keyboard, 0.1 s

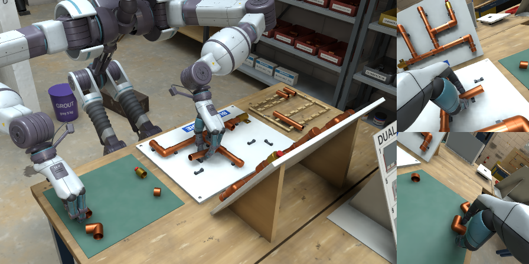R -313 782 721, 0 100 1, 68 1 -74, 21, tips 21 29 153, 22 87 155, 9 54 93. L 52 767 995, -14 98 -13, -71 -1 70, 5, tips 22 -41 153, 24 -77 154, 9 -56 79. Base. Camera 1607, 2 57 82, 100 -4 0

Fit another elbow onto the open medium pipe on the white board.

L> i1 l1 x5
